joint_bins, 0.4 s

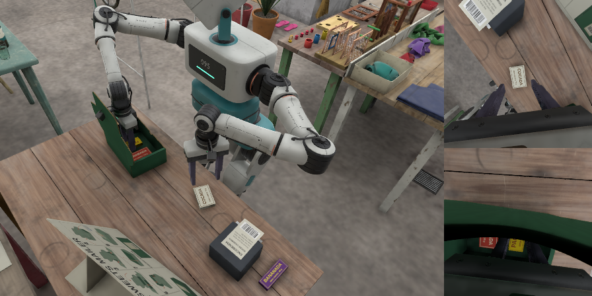R joints 107 30 -122 107 -81 64 -106, 427 -131 819, 0 0 -100, -6 -100 0, 40. L joints 96 65 -87 128 -84 94 -48, 349 253 916, 0 0 -100, 93 -38 0, 73. Torso joints 310. Base. Camera 774 745 1722, -50 -50 -71, -75 66 6

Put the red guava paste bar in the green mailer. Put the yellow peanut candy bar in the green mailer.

127 128 128 127 127 127 128 111 128 128 128 128 128 128 128 145 128 128 128 128
